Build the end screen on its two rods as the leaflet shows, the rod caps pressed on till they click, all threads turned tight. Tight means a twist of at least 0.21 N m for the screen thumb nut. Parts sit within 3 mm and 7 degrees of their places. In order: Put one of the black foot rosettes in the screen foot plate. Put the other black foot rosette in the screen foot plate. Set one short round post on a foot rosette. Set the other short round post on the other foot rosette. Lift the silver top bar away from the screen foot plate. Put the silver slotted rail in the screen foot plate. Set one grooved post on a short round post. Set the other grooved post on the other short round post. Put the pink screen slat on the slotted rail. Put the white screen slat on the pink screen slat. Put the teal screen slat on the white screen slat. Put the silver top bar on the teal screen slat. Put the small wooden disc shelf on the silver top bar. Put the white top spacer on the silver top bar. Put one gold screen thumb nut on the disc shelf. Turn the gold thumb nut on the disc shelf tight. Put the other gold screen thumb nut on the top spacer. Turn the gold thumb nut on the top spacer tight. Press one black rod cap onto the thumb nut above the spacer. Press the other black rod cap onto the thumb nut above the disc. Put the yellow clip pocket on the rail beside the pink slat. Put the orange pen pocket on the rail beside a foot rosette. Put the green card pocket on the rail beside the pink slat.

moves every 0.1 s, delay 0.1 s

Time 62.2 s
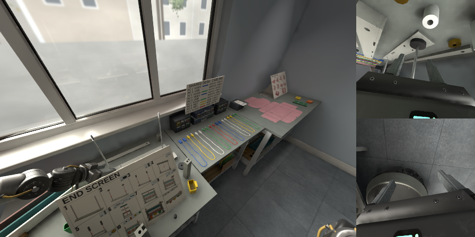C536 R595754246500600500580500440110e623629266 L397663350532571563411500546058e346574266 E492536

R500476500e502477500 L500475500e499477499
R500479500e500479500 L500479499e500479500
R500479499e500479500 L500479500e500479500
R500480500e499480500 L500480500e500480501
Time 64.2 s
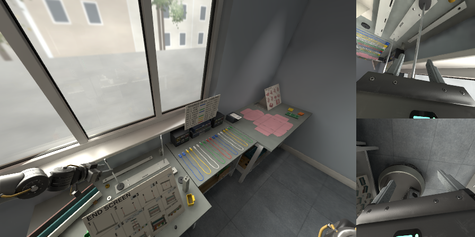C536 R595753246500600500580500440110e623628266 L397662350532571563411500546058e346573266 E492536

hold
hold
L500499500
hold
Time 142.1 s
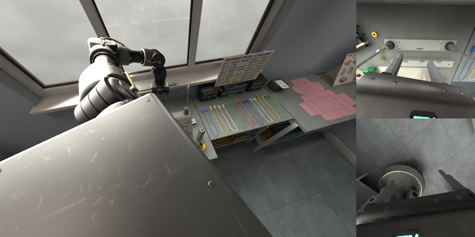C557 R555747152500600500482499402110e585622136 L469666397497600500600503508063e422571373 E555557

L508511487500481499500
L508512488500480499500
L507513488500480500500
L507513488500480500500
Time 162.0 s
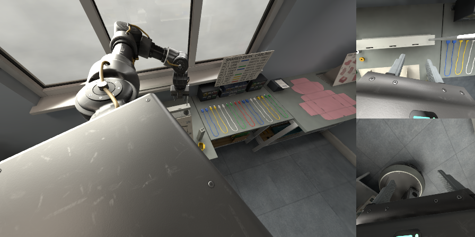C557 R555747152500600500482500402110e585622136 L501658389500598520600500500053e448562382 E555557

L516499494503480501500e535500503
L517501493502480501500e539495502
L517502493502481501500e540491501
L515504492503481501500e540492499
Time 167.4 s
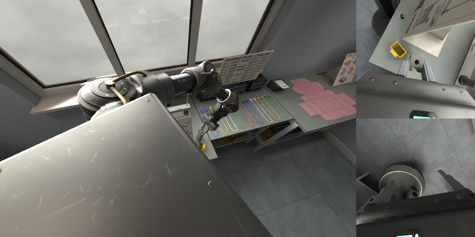C557 R555747152500600500482500402110e585622136 L536690343456587476452500588028e523586356 E555557

L500481505500510500500
L499477508500514500500
L497474510500517501500e507474503
L496473511500519501500
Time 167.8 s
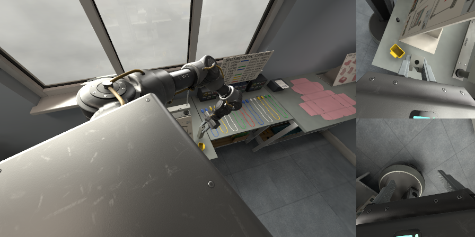C557 R555747152500600500482500402110e585622136 L536683345454587482463500593028e524580357 E555557

L496473511500520500500
L496474511500520500500
L496475511500520501500
L497475511500519501500
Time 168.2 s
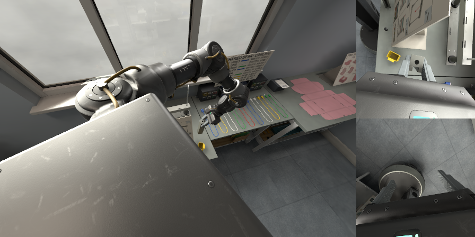C557 R555747152500600500482500402110e585622136 L534671350450587496491500600028e525568359 E555557

L497476510500519501500
L497477510500520500500
L497477510499520500500
L496477510500520500500e499474502
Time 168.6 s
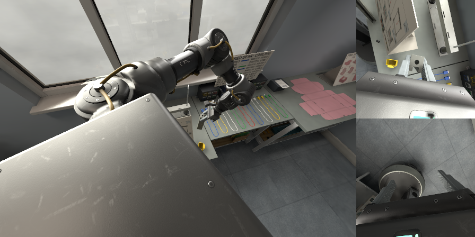C557 R555747152500600500482500402110e585622136 L533661354451586510520500598028e526559360 E555557

L496478510500519501500e503470497
L498478510500519501500e503468496
L498478510500519501500e499471498
L498479509500520500500
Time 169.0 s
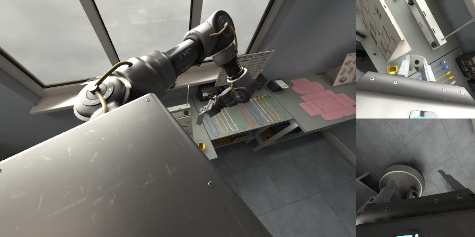C557 R555747152500600500482499402110e585622136 L532652359455586523548501588028e526548360 E555557

L497479509500520500500
L497478510500519500500
L497479510500519501500
L498480510500519501500
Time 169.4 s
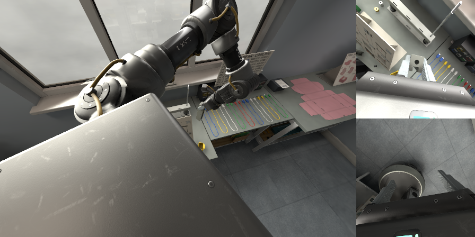C557 R555747152500600500482500402110e585622136 L531642363465586536573501568028e522535361 E555557

L498479509500520500500
L498479509500520500500
L498480509500519500500e486479503
L498480510500519500500e485478502
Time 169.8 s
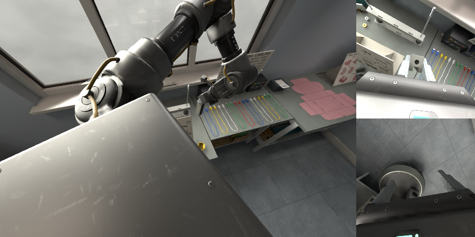C557 R555747152500600500482500402110e585622136 L530633367477586545590501544028e516527362 E555557

L498480509501519500500e482482505
L498480509501519500500e476487510
L498480509500520500500e471488512
L497480510500520501500
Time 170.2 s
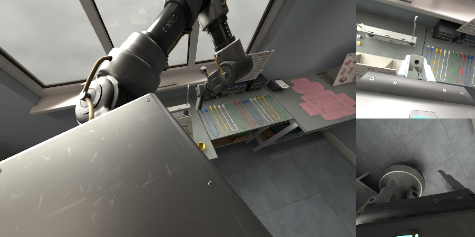C557 R555747152500600500482500402110e585622136 L529625371491586550599501517028e506520366 E555557

L497481510500519500500
L498481510500519500500
L498481510500520500500
L497481511500520500500
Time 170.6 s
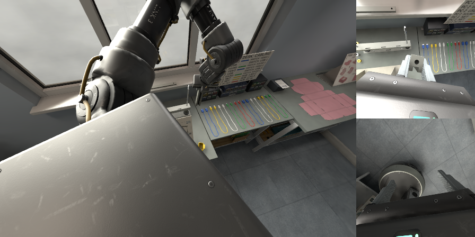C557 R555747152500600500482500402110e585622136 L529618375503586551600501492028e496517370 E555557

L496481512500520500500
L495481512500520500500
L495482512501520500500
L495483513501520500500e442519510
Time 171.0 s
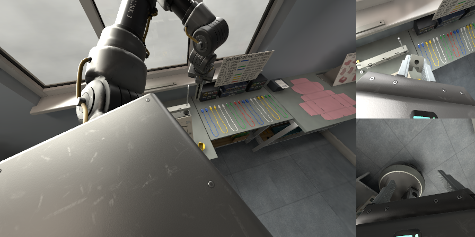C557 R555747152500600500482500402110e585622136 L527610380518586547593501463028e475516375 E555557

L495484515500520500500e441528509
L494486517500520500500
L493488518500520500500
L491490518501520500500e453532499
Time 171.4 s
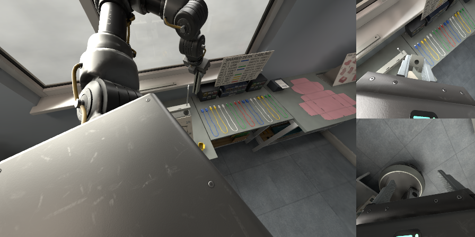C557 R555747152500600500482500402110e585622136 L525604386531586541578501438028e450525378 E555557

L491491519501520499500
L490494521501520500500
L491496522500520500500
L490500522500519500500
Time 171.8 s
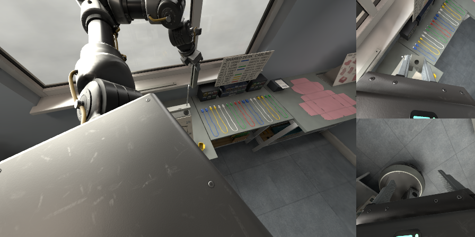C557 R555747152500600500482500402110e586622136 L521600396542586529554502416028e430539377 E555557

L490504522501519500500
L491507519501517500500
L493509513501513500500
L496510507501509500500
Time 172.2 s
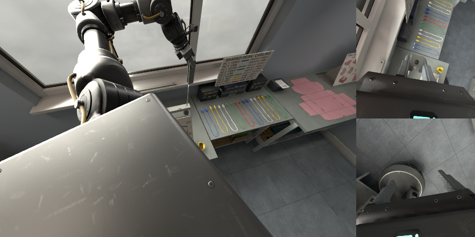C557 R555747152500600500482500402110e585622136 L517602404548586518533501406028e425544375 E555557

L499510502
L500509499
L500508499500500500500
L500506499
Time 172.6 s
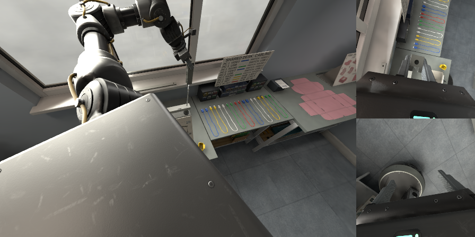C557 R555747152500600500482499402110e585622136 L516606405549586515526502403028e424546375 E555557

hold
L500500500
hold
hold
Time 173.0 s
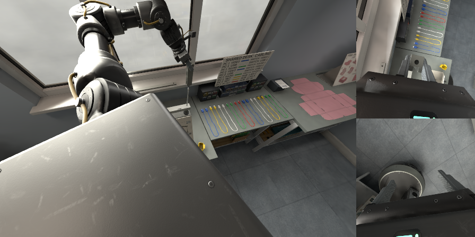C557 R555747152500600500482499402110e585622136 L516608405549586515526502403028e424546375 E555557

L500502499
L499505499
L499506500
L499505500
L500503500
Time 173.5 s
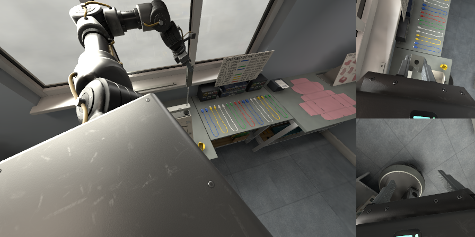C557 R555747152500600500482499402110e585622136 L516610405549586515526502403028e424547375 E555557

hold
hold
hold
L500503499
L499508499
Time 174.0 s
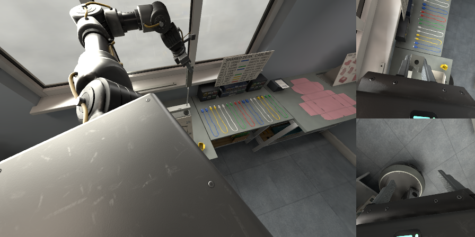C557 R555747152500600500482500402110e585622136 L516611405549586515526502403028e424547375 E555557

L499511499
L499512499e500508501
L500510499e500506500
L499509499
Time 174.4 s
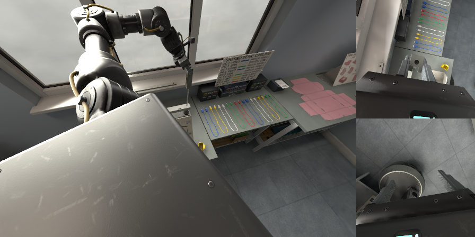C557 R555747152500600500482500402110e585622136 L516615405549586515526502403028e424549375 E555557

L500506500
L500505500
hold
L500501499
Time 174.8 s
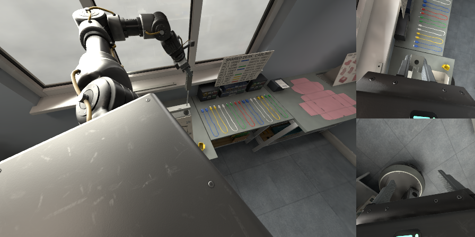C557 R555747152500600500482500402110e585622136 L516618405549586515526502403028e424550375 E555557

hold
hold
L500505501498501500500
L501512502497501501500
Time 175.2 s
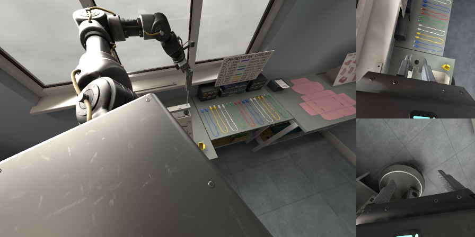C557 R555747151500600500482499402110e585622136 L516619405549586515526502403028e424550375 E555557

L501519502
L501523501499500501500
L500532501
L500540500
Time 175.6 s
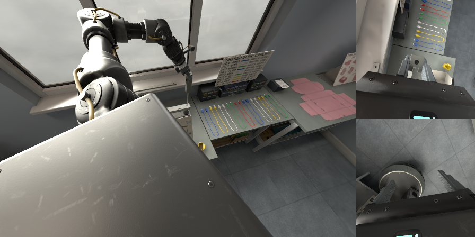C557 R555747152500600500482499402110e585622136 L516626406548587512525500403028e427550376 E555557

Re500499500 L500545500e510514504
L500548499e513516505
L499547500e515517505
L500543500e516514505
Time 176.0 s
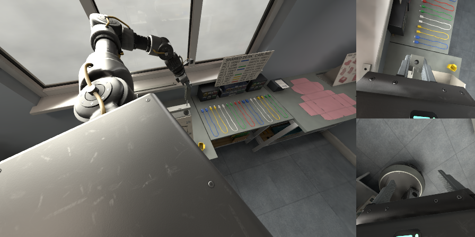C557 R555747152500600500482499402110e585622136 L517645406548587512525499403028e432555378 E555557

L500534499
L500524499
L500515499
L499509500e502508500
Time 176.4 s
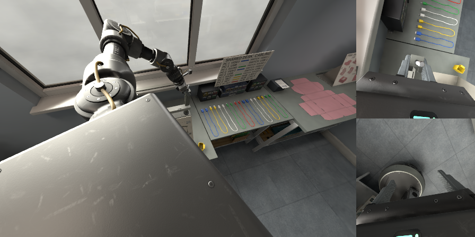C557 R555747151500600500482499402110e585622136 L517660406548587512525499403028e437560380 E555557

L499504500e500506500
Le500503500
hold
hold
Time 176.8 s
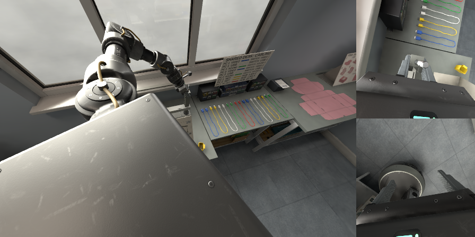C557 R555747152500600500482500402110e585622136 L516663406548587512525500403028e438562380 E555557

hold
L500500500
L500500500500500500520
hold
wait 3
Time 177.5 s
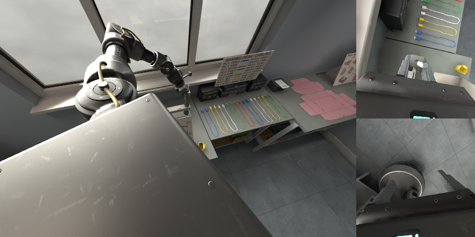C557 R555747152500600500482500402110e585622136 L517663406548587512525500403028e438562380 E555557

hold
hold
hold
L498497499
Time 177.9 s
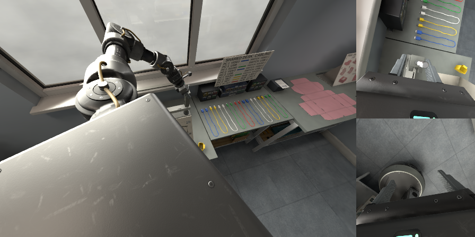C557 R555747152500600500482500402110e585622136 L517663406548587512525500403048e438562380 E555557

L495491498
L490482497
L485473496
L485469489500501500500
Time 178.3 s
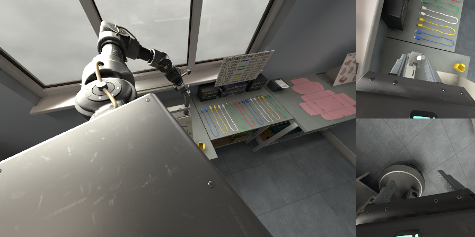C557 R555747151500600500482499402110e585622136 L513658405548587512525500403048e434561379 E555557

L489471478500504500500
L496477465500507500500
L505485454500508500500
L512493447499509500500
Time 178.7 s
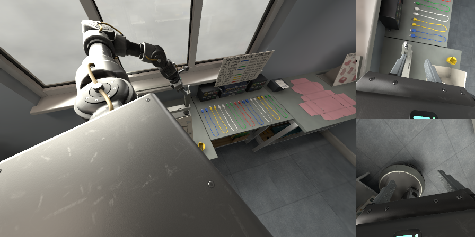C557 R555747152500600500482500402110e586622136 L510647394549587509518500402048e423558375 E555557

L516499446499510501500
L520501445500511500500
L523502447500511500500
L524503448499511500500e533502512
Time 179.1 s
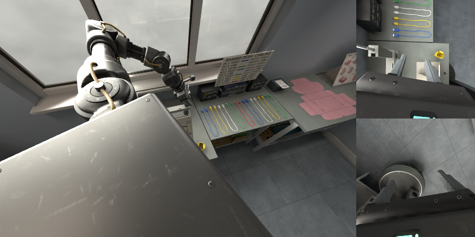C557 R555747152500600500482500402110e585622136 L517646371549587502504500400048e425558376 E555557

L527504449499511500500e541501514
L529504450500511500500e547503514
L530505450500512500500e551505513
L531505451500512500500e556508509
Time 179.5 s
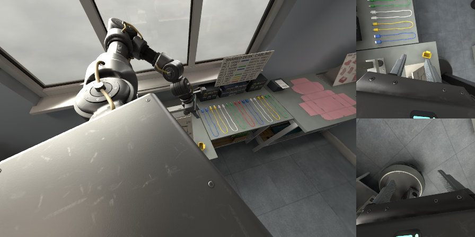C557 R555747152500600500482500402110e585622136 L528647350549587494488500401048e442559381 E555557

L531506452500511500500e560508506
L529507451499511500500e560510501
L527509451499512499500e559511495
L523511449500512499500e558514492
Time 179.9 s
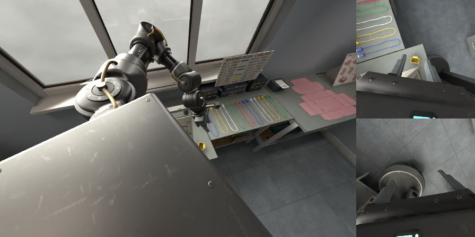C557 R555747152500600500482499402110e585622136 L541650329547587485471499404048e467563383 E555557

L518514448500512500500
L511516447500511500500
L506519447500511500500
L500520447500511500500
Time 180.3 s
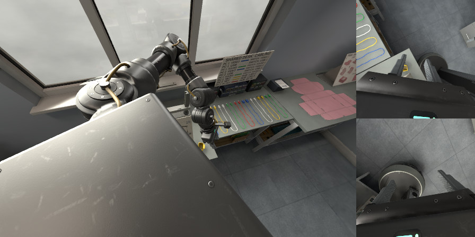C557 R555747152500600500482500402110e585622136 L547657307544587478455500410048e491571378 E555557

L495522447500510499500
L491523448499510499500e528535474
L489524449499510500500e525535473
L488522452500509500500e522535472
